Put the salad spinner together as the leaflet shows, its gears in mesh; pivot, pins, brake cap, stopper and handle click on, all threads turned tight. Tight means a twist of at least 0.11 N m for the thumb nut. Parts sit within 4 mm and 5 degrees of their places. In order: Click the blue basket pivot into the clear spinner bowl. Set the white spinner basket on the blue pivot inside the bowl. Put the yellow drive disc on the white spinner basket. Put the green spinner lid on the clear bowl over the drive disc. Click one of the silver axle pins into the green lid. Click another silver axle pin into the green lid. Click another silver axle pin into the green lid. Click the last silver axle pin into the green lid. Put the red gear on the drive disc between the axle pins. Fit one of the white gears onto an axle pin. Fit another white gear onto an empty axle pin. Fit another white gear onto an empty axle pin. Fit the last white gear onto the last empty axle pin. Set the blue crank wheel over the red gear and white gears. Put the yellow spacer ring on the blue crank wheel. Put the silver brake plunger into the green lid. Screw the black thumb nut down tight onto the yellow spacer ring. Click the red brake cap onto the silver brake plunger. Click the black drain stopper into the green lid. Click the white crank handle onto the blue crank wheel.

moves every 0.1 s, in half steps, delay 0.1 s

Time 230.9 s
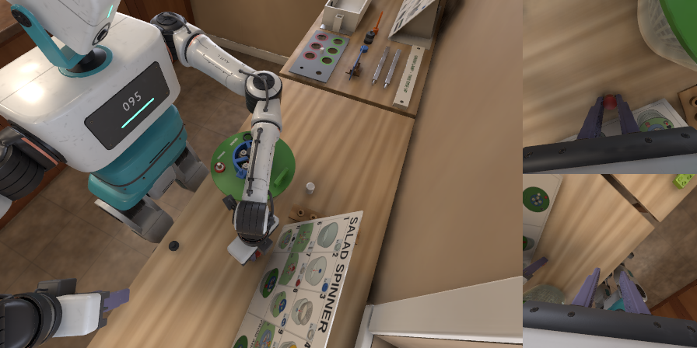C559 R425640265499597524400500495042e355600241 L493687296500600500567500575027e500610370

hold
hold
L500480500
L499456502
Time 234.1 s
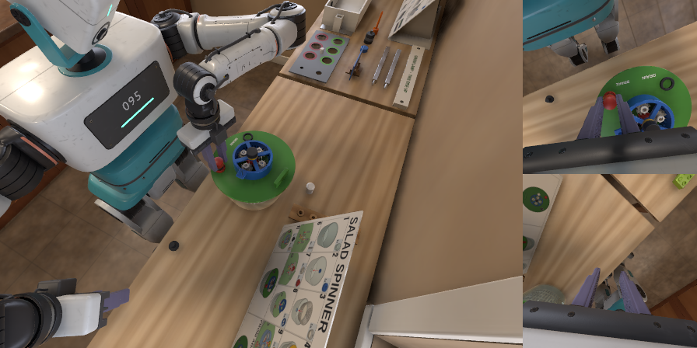C559 R425640265499597524400500495042e355599241 L469650347500600500567500575027e515590405

hold
L500500500
hold
hold
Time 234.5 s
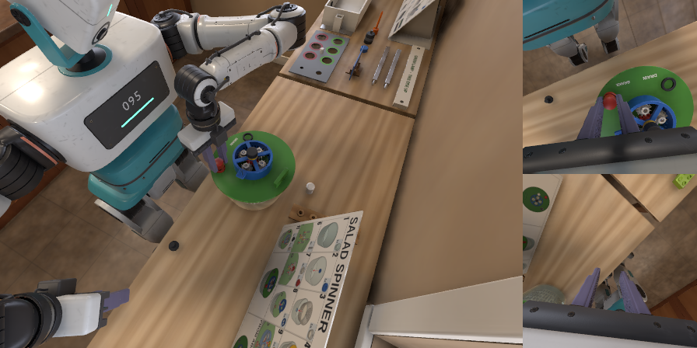C559 R425640265499597524400500495042e355599241 L469651347500600500567500575027e516591405

L500506500
L500512500
L500514500
L500518500
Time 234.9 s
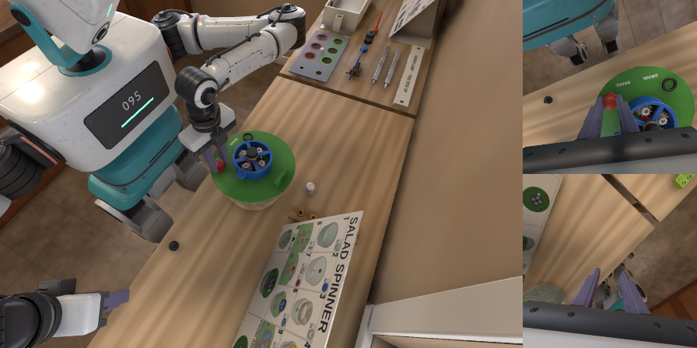C559 R425640265499597524400500495042e355599241 L469652347500600500567500575027e516592405

L500522500e500506500
L500526500e500506500
L498528499
L498524499
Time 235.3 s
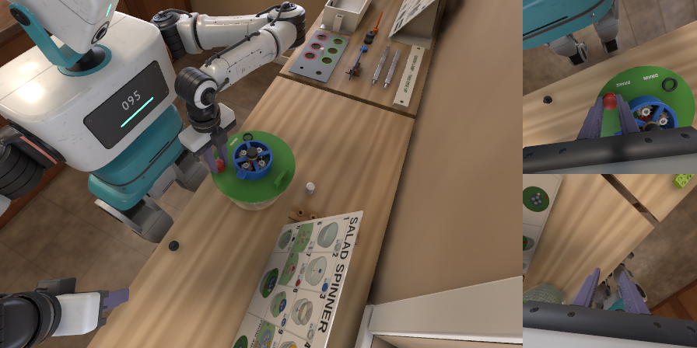C559 R425640265499597524400500495042e355599241 L469652347501600500567500575027e516591405

L498514499
L498502499
L498494499
L498488499
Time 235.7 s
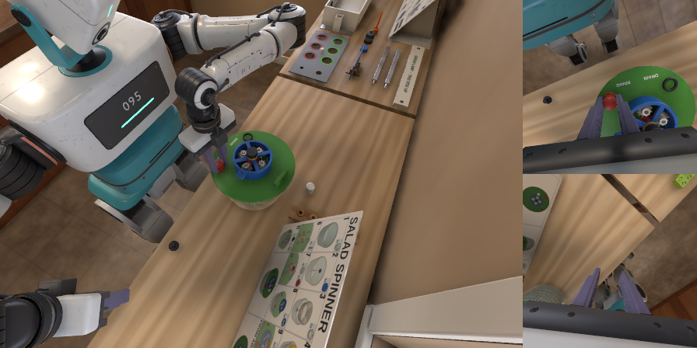C559 R425640265499597524400500495042e355599241 L469652347501600500567500575027e516591405

hold
hold
L502496501
hold
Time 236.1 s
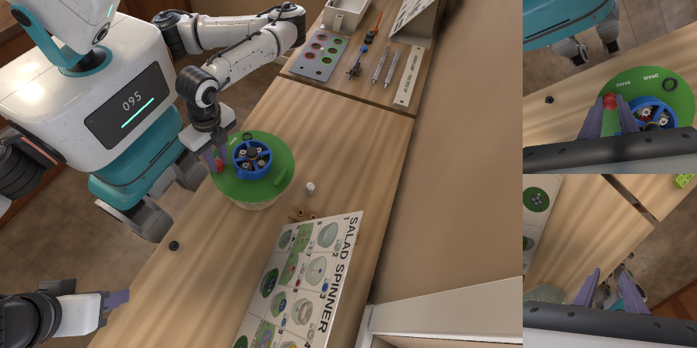C559 R425640265499597524400500495042e355599241 L469651347499600500567501574027e516591406

hold
L500502500
L500506500501500498513
L500504500
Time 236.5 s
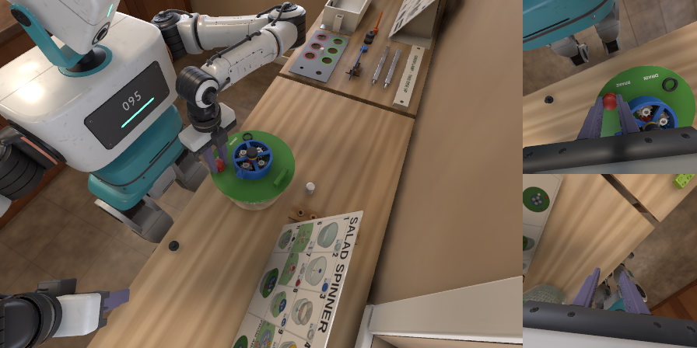C559 R425640265499597524400500495042e355599241 L469652347500600500567500574027e516591406

hold
hold
hold
hold
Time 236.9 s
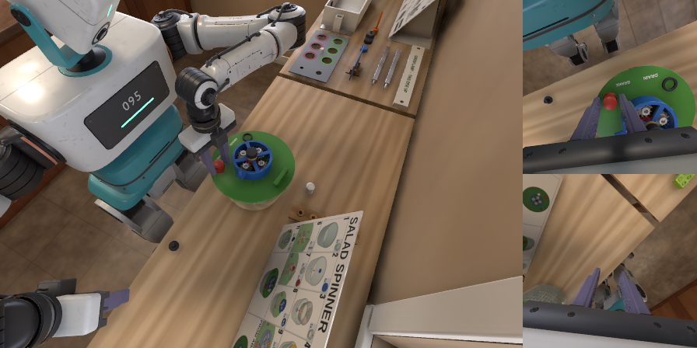C559 R425640265499597524400500495042e355599241 L469652347500600500567500574040e516591405

R502502501 L499498502
R515512507 L499482502
R530524516 L502464501500500500512
R547538528 L511452505500498500500
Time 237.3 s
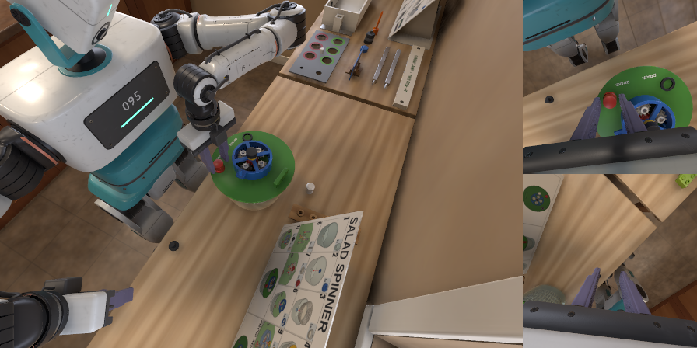C559 R427642266499597524400500495042e356599241 L469649347500600500567500574050e515590405

R556550541 L519446511
R551560556500500500500 L539450520500498500500
R538562570 L555458529500496500500
R519560579 L571466537500494500500e501490571
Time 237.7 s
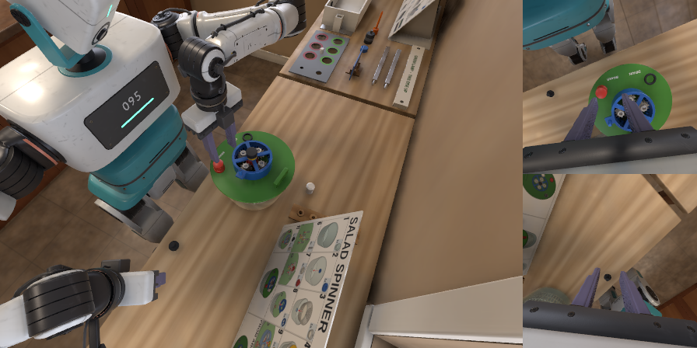C559 R439656279498597524400499495042e370602238 L477637351500600500565500576052e516586414

R500560581 L581474544500494500500e494482581
R486556579 L585482545500494500500e492490580
R479554574 L587490546501494498500e493506569
R481548562 L589496547501492498500e492516560
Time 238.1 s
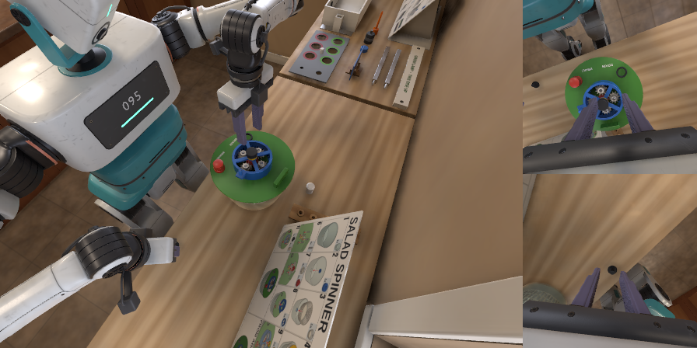C559 R437669296499597524400500495042e376606237 L496632361500600499561501579052e514584432

R484542545 L589498547502492501500e490514555
R491534524 L589500547502492501500e486498551
R496526509 L589502545501492498500e486498546
R498514504 L589504545499492497500e488504536
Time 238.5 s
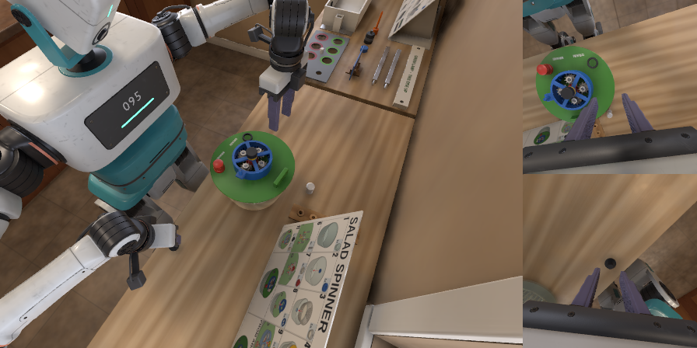C559 R434676303499597524400500495042e378610237 L516632371499600500556501583052e512586443

L589504547501490498500
L589504547501490498500
R501500498 L589506545501492498500
L589506545501494498500
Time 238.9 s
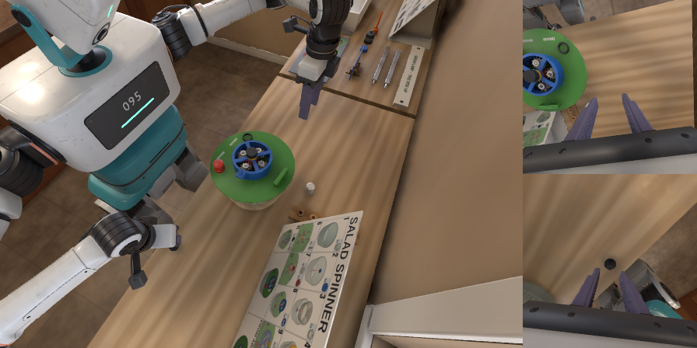C559 R434677303499597524400500495042e378610237 L536633382499600500550501586052e510589449

L587508546501494498500
L584510543501494498500
L577512539501494498500
L565516532501496498500e503502493
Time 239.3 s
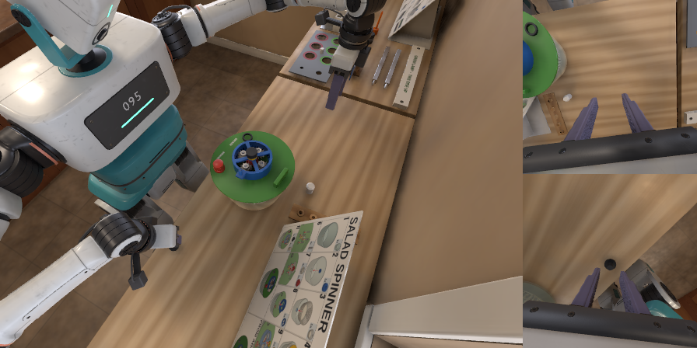C559 R435677303499597524400500495042e378610237 L555636392499600500546501589052e511590448

L551520523501496498500e500500496
L531520514
L516518507
hold
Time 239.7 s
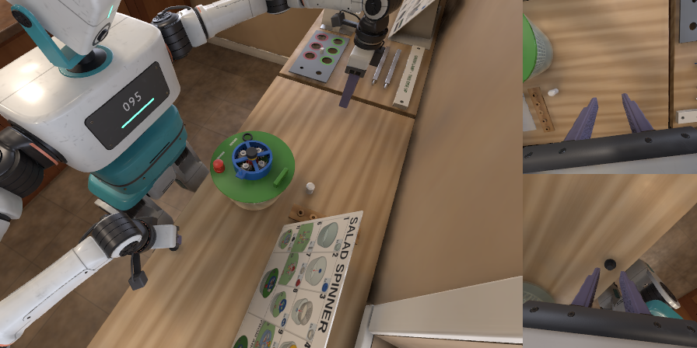C559 R435677303499597524400500495042e378610237 L562639395499600500545500589052e511590447

L502504501
hold
hold
R503516499
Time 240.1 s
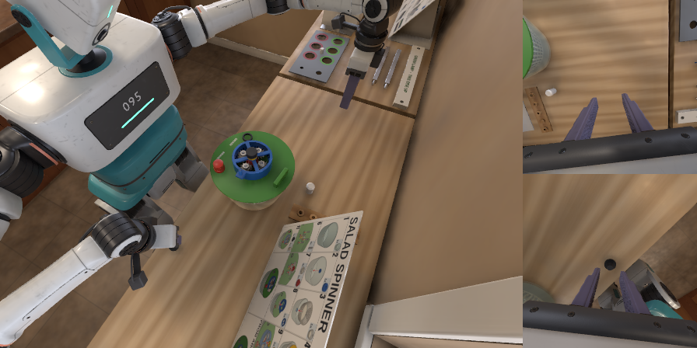C559 R435677303499597524400500495042e378610237 L563640396500600500545500589052e511591447

R503532499
R500534500
R500526500
R500514500
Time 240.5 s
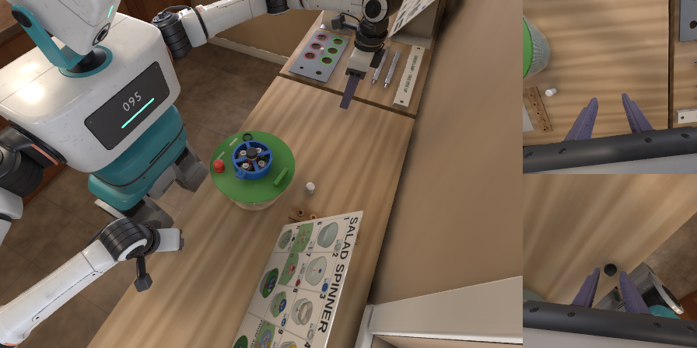C559 R435683303499597524400500495042e378612238 L563640396500600500545500589052e511591447

hold
hold
R500500500500500500460
R500500500500500500460
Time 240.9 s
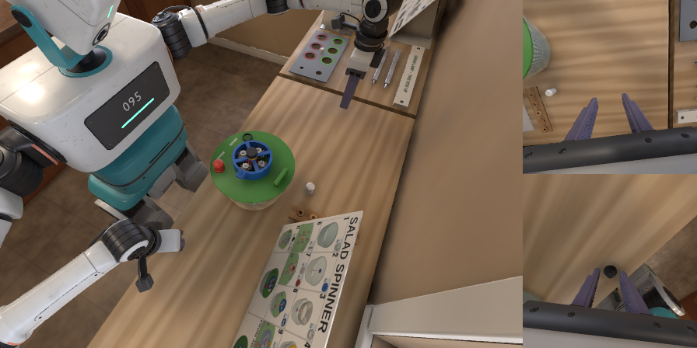C559 R435684303499597524400500495042e378613238 L563640396500600500545500589052e511591447

R500500500500500500460
R500500500500500500462
hold
hold
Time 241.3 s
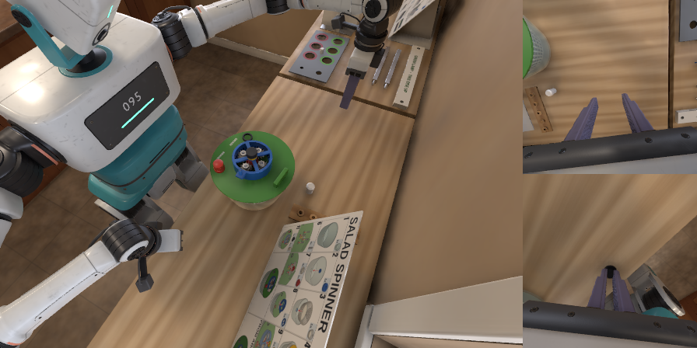C559 R435684303499597524400500495012e378613238 L563640396500600500545500589052e511591447

hold
hold
hold
hold
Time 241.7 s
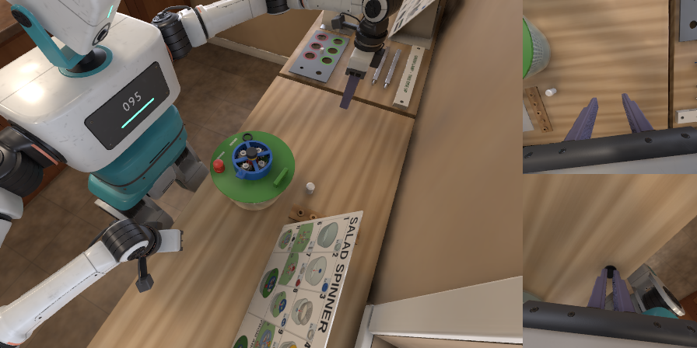C559 R435684303499597524400500495012e378613238 L563640396500600500545500589052e511591447

R500480500e503484499
R502458501
R506436507 L500500500
R509420515
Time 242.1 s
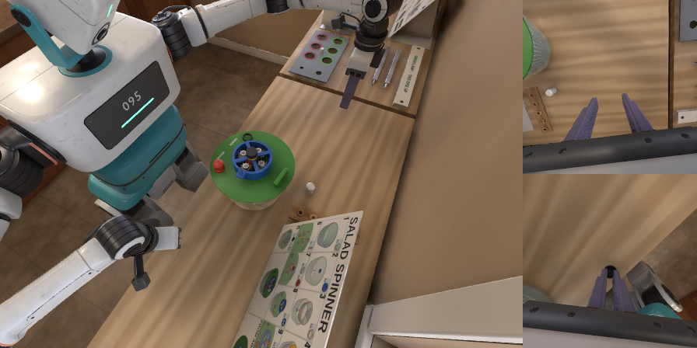C559 R435678303499597524400500495012e379610237 L563640395500600500545500589052e511591447

R516416523
R524420533
R533424544
R540430553e587460517
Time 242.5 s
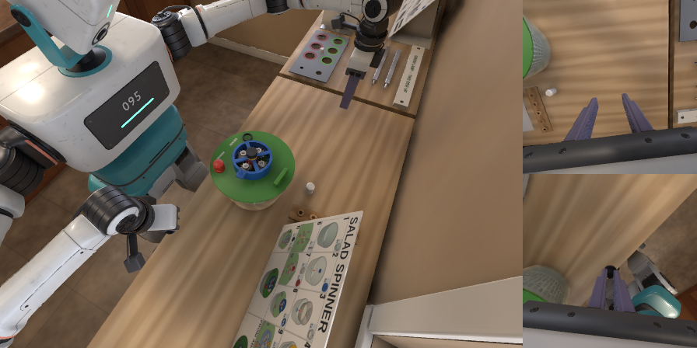C559 R440659309499597524400500495012e387604238 L563640395500600500545500589052e511591447

R545438560
R549444566
R554454571
R556460574
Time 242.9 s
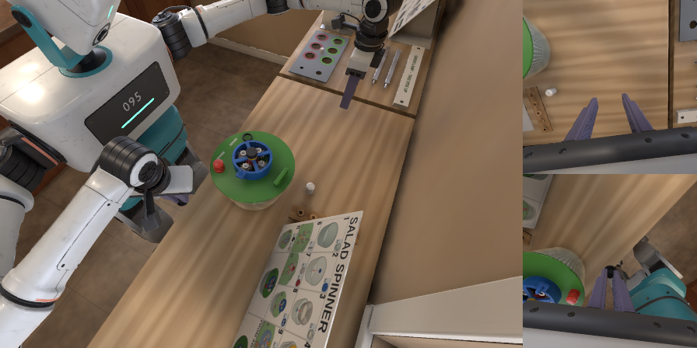C559 R450646323498597524400499495012e408596243 L563640395500600500545500589052e511591447

R557466577
R558472579e578468564
R558476579
R561478578
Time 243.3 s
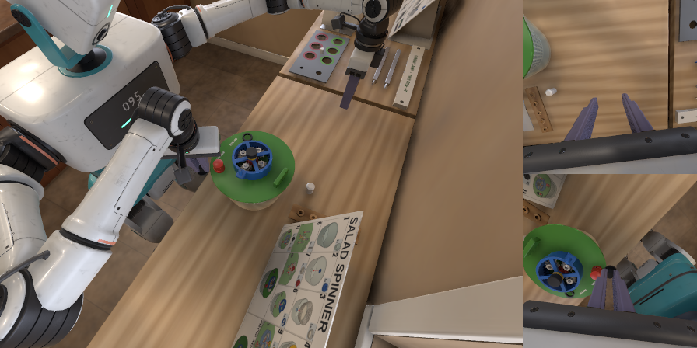C559 R463639340498597524400499495012e428589256 L563640395500600500545500589052e511591447

R561484578
R560488580
R560494580
R559502578
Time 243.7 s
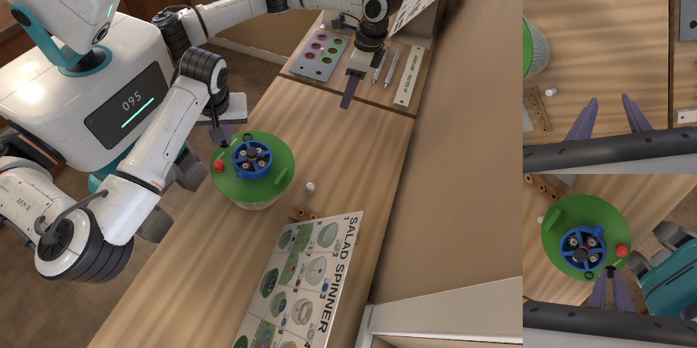C559 R476635358498597524400499495012e442584274 L563640395500600500545500589052e511591447

R554516569
R545528556
R531538538
R521544523
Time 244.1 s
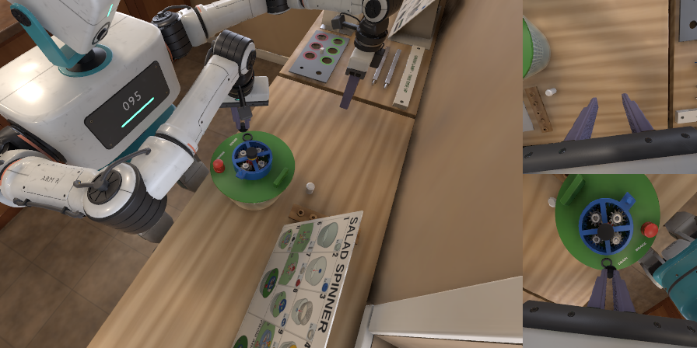C559 R487639373498597524400499495012e451585291 L563640395500600500545500589052e511591447

R509540509
R504528502
R500514500
R500504500
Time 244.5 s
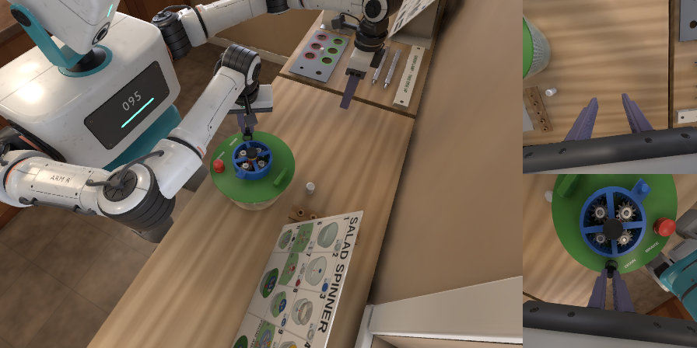C559 R489647375499597524400500495012e452589293 L563640395500600500545500589052e511591447

hold
hold
R496508498
R494516499
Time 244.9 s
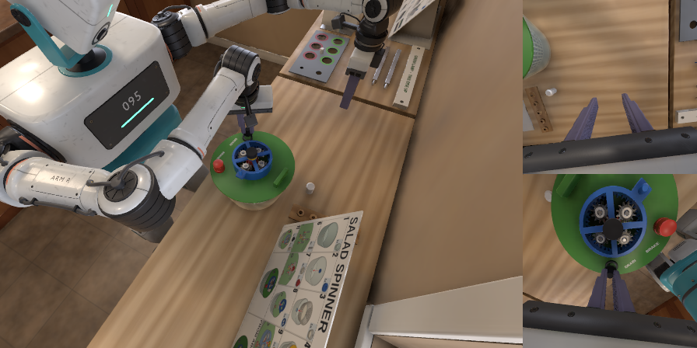C559 R489647375499597524400500495012e452589293 L563640395500600500545500589052e511591447

R496518500
R498516499
R500510500
hold
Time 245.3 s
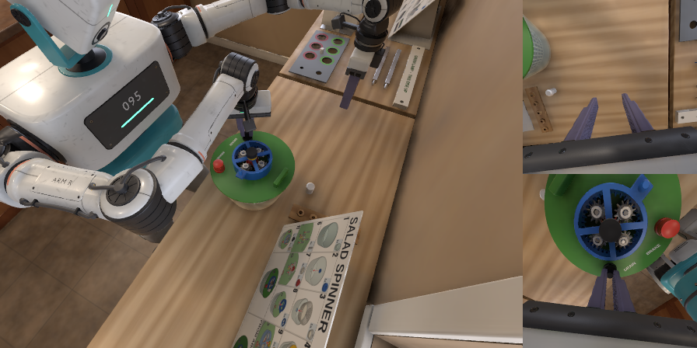C559 R488650375499597525400500495012e452591292 L563640395500600500545500589052e511591447

hold
R500510500
R499518502
R499518502
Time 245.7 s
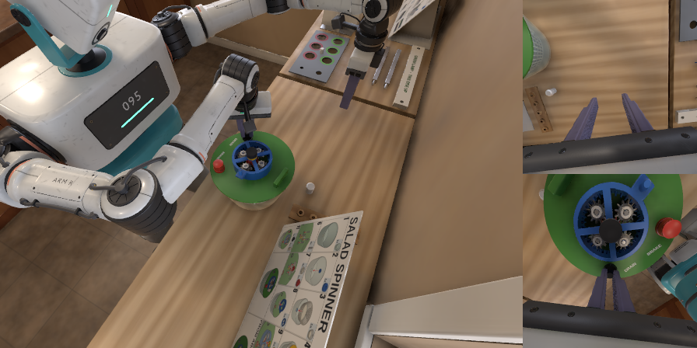C559 R488651375499597525400500495012e452592292 L563640395500600500545500589052e511591447

R499524502
hold
hold
R497512501
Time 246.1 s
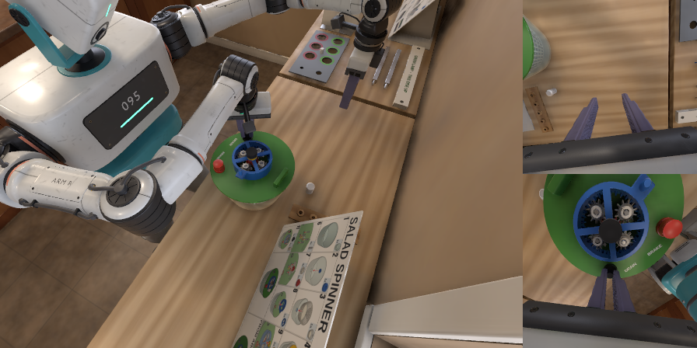C559 R488651375499597525400501495012e452592292 L562640395500600500545500589052e511591447

R498502499
R498496499
R498490499
hold
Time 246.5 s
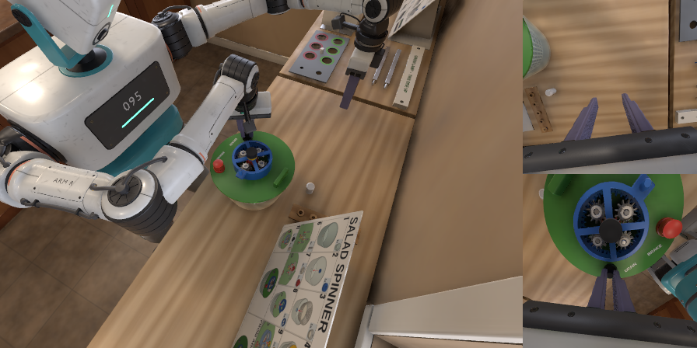C559 R488651375499597525400500495012e452592292 L563641396500600500545500589052e511591447

R500492500
hold
hold
R500502500
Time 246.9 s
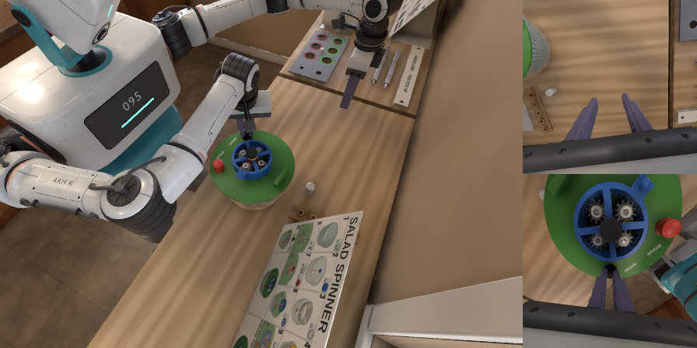C559 R488650375499597525400500495012e452591292 L563640395500600500545500589052e511591447

R500508500498500499516
hold
hold
hold
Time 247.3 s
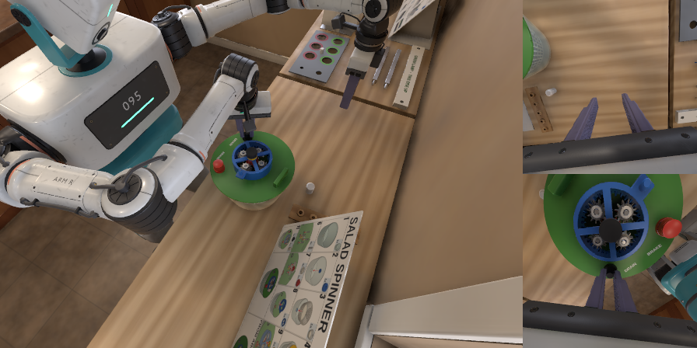C559 R488651375499597524400500495027e452591293 L563640395500600500545500589052e511591447

R500498500 L499502497
R500482500 L491508485
R497462497 L484516468
R494448484 L473526448
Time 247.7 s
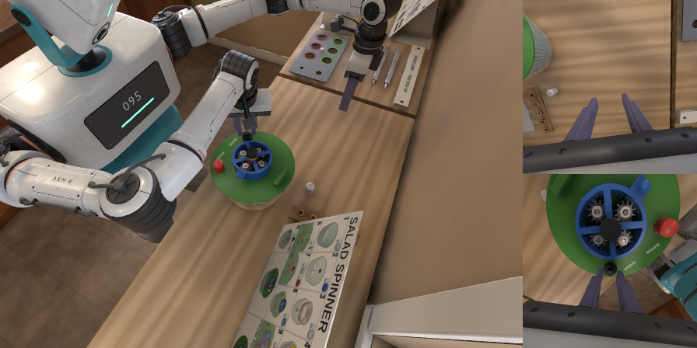C559 R487647375499597524400500495028e452589293 L561642392500600500545500589052e512591446

R490444469 L465536431
R480448451497500501500 L460540423
R473456435496500500500 L458542419
R467466419496500500500 L456544418e512508459
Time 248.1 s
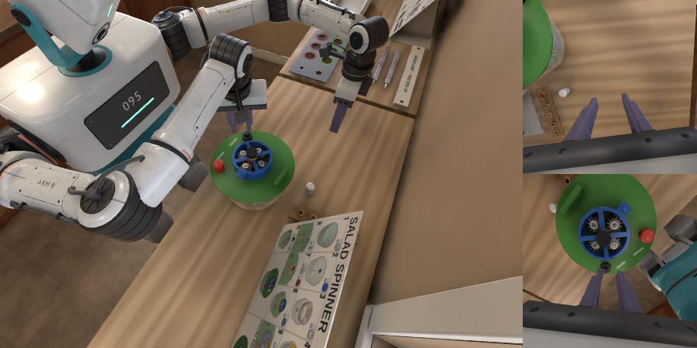C559 R483635364499597523400501495028e448584284 L552651376500600500545500589052e514595439

R463474406493500501500 L457544417498500499500e511506457
R461480403493500501500 L458544419
R461486403493498501500e448490430 L459544422
R460492400492498503500 L461546425
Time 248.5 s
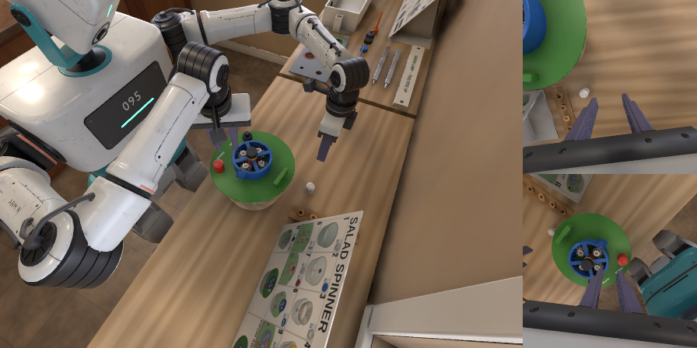C559 R476631346500598519400501495028e440582272 L544660360500600500545500589052e516596431

R460494400490500502500 L465546431
R460496400491500500500 L472544446
R460498400491500500500 L480540462
R460498400491500500500 L488534479
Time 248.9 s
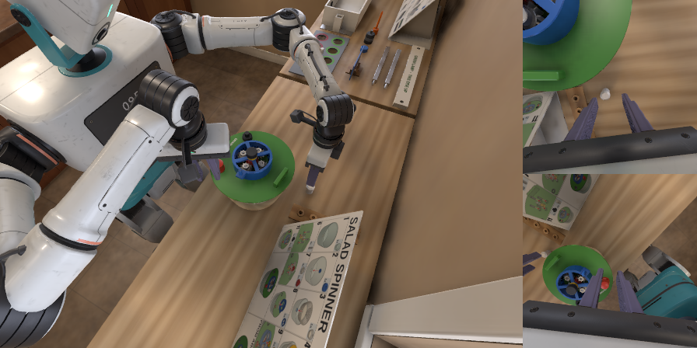C559 R467630323500599513400501495028e427582257 L536670346500600500545500589052e518601420

R462498401491500500500 L495526491
R462500401490500502500e425506457 L499514497
R462502401492500503500e415492464 L500504500
R460504400493500501500e413496469
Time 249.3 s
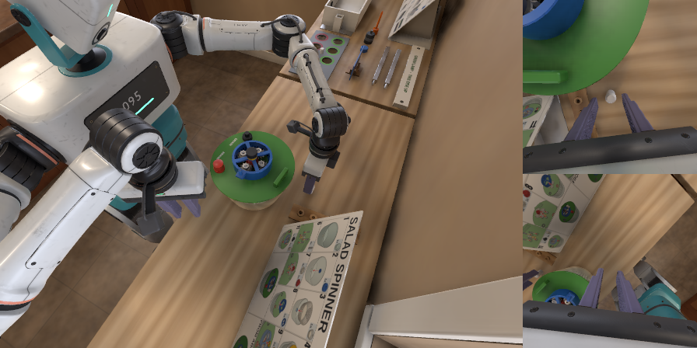C559 R457630298500600506400500495028e405584244 L535674344500600500545500589052e518603417

R461508403493500501500e418514472
R463516406493500501500e427524478
R465522414493500501500e430522484
R472530432e441522489
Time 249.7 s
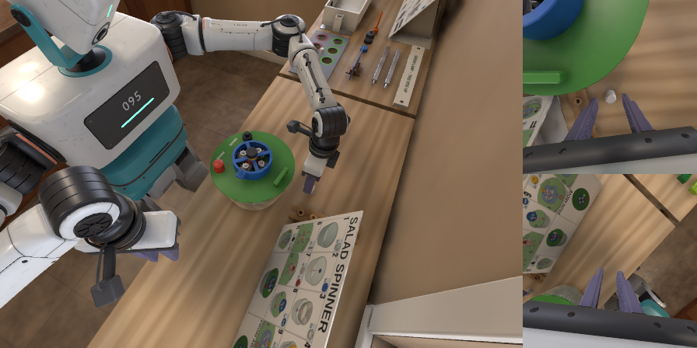C559 R450632280500600502400500495028e391587240 L535674344500600500545500589052e518604417

R480534451496500500500e459524493
R489532471
R497524488
R499514497
